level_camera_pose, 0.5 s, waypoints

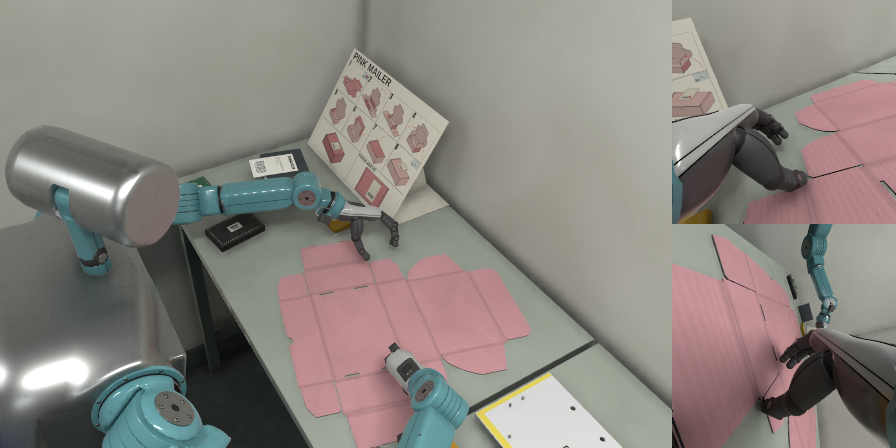R 148 1016 705, 28 87 41, -57 -20 80, 61, tips 13 8 124, 21 84 125, 4 84 125. L 106 1015 1062, 36 86 -35, -89 21 -41, 57, tips 16 -12 124, 21 -84 125, 4 -84 125. Base. Camera 1037, 0 66 75, 100 0 0
R537754426528587541443480580061t500500500i500500500m500500500 L526754515536586465411521459057t500500500i500500500m500500500 B500500500

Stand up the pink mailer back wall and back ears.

R543755433527587541443480580060t504501500 L511754514536586465411520459063t498505500
